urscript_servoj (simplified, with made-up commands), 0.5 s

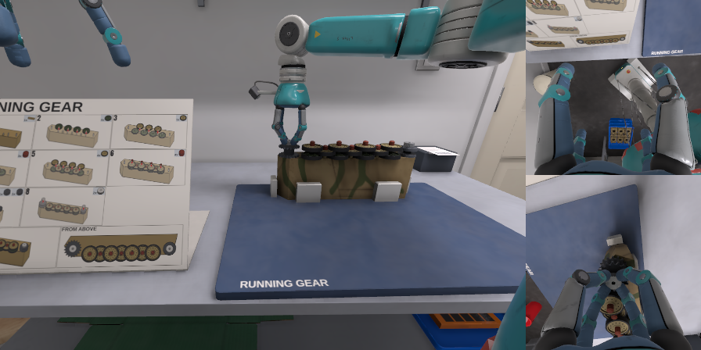R joints 57 75 -47 85 -92 94 -60, 486 -469 969, 0 1 -100, -15 -99 -1, 15, tips 0 -14 123, 15 0 122, 0 14 123, -14 0 122. L joints 110 19 -71 75 -73 96 -10, 416 -52 1112, 0 0 -100, 0 -100 0, 126, tips 0 73 123, 73 0 123, 0 -73 123, -73 0 123. Torso joints 446. Base. Head -43 21. Camera 145 -63 1078, 68 -64 -36, -68 -73 0
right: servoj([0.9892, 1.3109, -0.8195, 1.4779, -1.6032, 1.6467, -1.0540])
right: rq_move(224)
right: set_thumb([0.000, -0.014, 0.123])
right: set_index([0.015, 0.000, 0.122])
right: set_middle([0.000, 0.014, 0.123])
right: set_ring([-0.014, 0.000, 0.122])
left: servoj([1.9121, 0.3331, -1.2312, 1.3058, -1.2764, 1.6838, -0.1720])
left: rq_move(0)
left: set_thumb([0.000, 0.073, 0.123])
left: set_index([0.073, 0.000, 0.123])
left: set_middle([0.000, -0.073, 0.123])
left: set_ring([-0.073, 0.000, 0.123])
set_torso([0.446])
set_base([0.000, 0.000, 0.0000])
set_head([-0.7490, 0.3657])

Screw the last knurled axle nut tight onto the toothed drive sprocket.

right: servoj([0.9821, 1.3117, -0.8088, 1.4875, -1.6122, 1.6504, -0.0168])
right: rq_move(254)
right: set_thumb([0.000, -0.005, 0.118])
right: set_index([0.001, 0.000, 0.116])
right: set_middle([0.000, -0.001, 0.116])
right: set_ring([-0.001, 0.000, 0.116])
left: servoj([1.9123, 0.3334, -1.2310, 1.3070, -1.2764, 1.6836, -0.1709])
